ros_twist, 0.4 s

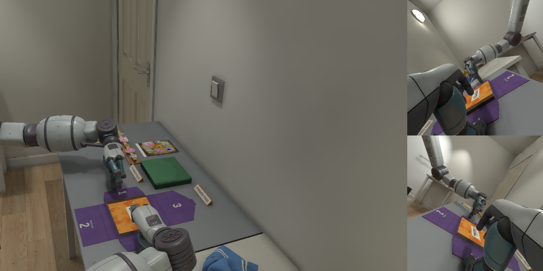R 707 -125 37, 1 57 -82, 1 82 57, 41, tips 23 15 146, 22 100 146, 8 54 93. L 709 137 37, 1 -57 -82, 0 82 -57, 42, tips 23 -14 145, 22 -99 146, 8 -54 93. Base. Camera 462 -886 713, 45 80 -40, 89 -45 9

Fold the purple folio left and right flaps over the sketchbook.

right_twist: {linear: {x: -0.055, y: 0.000, z: -0.001}, angular: {x: 0.00, y: 0.00, z: 0.00}}
right_gripper: {position: 0.038}
right_thumb: {thumb_x: -0.003, thumb_y: 0.004, thumb_z: -0.001}
right_index: {index_x: 0.000, index_y: 0.000, index_z: 0.000}
right_middle: {middle_x: 0.000, middle_y: 0.000, middle_z: 0.000}
left_twist: {linear: {x: -0.054, y: 0.001, z: -0.001}, angular: {x: 0.00, y: 0.00, z: 0.00}}
left_gripper: {position: 0.037}
left_thumb: {thumb_x: 0.000, thumb_y: -0.004, thumb_z: -0.001}
left_index: {index_x: 0.000, index_y: 0.000, index_z: 0.000}
left_middle: {middle_x: 0.000, middle_y: 0.000, middle_z: 0.000}
cmd_vel: {linear: {x: 0.000, y: 0.000}, angular: {z: 0.000}}
